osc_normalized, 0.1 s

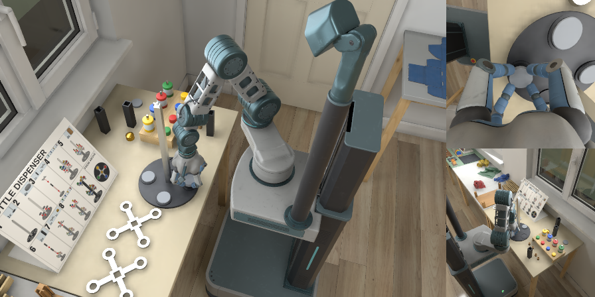R 347 54 47, 0 0 -100, 80 -60 0, 40, tips 0 -29 156, 29 0 156, 0 31 157, -30 0 156. Base. Camera 11 819 1281, 16 -60 -78, -96 -29 2

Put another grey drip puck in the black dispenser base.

[-0.003, 0.001, -0.010, 0.005, 0.007, 0.000, 0.69, 0.000, 0.000, 0.000, 0.000, 0.000, 0.000, 0.000, 0.000, 0.000, 0.000, 0.000, 0.000, 0.000, 0.000, 0.000]
